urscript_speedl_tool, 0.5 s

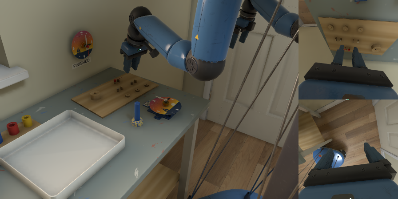R 429 396 1171, -10 99 14, 71 -3 71, 94. L -65 425 923, -19 94 28, -75 5 -66, 29. Base. Camera 544, 1 53 85, 100 -2 0

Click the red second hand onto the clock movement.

speedl(in_tool([0.000, 0.000, 0.000, 0.00, 0.00, 0.00]), a=5) # right
rq_move(0) # right
speedl(in_tool([-0.074, 0.007, 0.062, -0.14, 0.25, -1.50]), a=5) # left
rq_move(175) # left
set_base([0.000, 0.000, 0.000])
